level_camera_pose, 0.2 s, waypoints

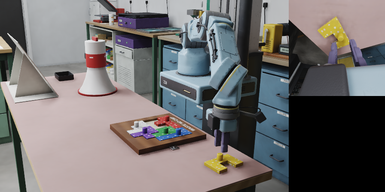R 208 393 822, 0 100 0, -23 0 97, 30. Base. Camera 446, 0 29 96, 100 1 0
R552598456500600500477500597030 B500500500

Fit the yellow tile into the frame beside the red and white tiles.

R551599456
